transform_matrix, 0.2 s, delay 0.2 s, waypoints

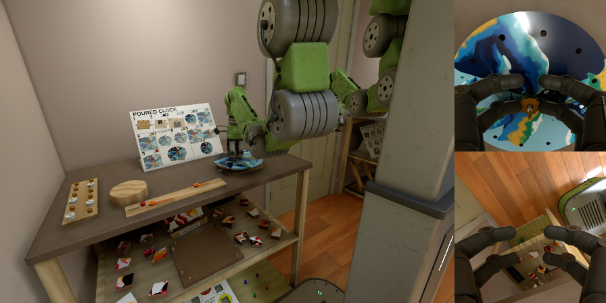R 369 -415 925, 0 0 -100, -86 51 0, 30, tips 18 -23 131, 18 23 131, -18 23 131, -18 -23 131. L 469 101 880, 3 6 -100, 91 -41 0, 16, tips 18 16 131, 18 -15 130, -18 -17 131, -18 17 131. Base. Camera -230 537 1211, 81 -47 -34, -51 -86 -5
right matrix: -0.507 -0.862 0.003 0.369 -0.862 0.507 0.001 -0.415 -0.003 -0.002 -1.000 0.925; gripper: 0.030; thumb: 0.018 -0.023 0.131; index: 0.018 0.023 0.131; middle: -0.018 0.023 0.131; ring: -0.018 -0.023 0.131
left matrix: 0.411 0.911 0.026 0.469 0.909 -0.412 0.065 0.101 0.069 -0.003 -0.998 0.880; gripper: 0.016; thumb: 0.018 0.016 0.131; index: 0.018 -0.015 0.130; middle: -0.018 -0.017 0.131; ring: -0.018 0.017 0.131
base: 0.000 0.000 0.000

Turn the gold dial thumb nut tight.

right matrix: -0.507 -0.862 0.003 0.369 -0.862 0.507 0.002 -0.415 -0.003 -0.002 -1.000 0.925; index: 0.018 0.023 0.130; middle: -0.018 0.023 0.130; ring: -0.018 -0.022 0.131
left matrix: 0.738 0.673 0.053 0.475 0.671 -0.740 0.045 0.095 0.070 0.002 -0.998 0.880; gripper: 0.022; thumb: 0.018 0.022 0.131; index: 0.018 -0.021 0.130; middle: -0.018 -0.013 0.126; ring: -0.018 0.012 0.126
base: 0.000 -0.001 0.000
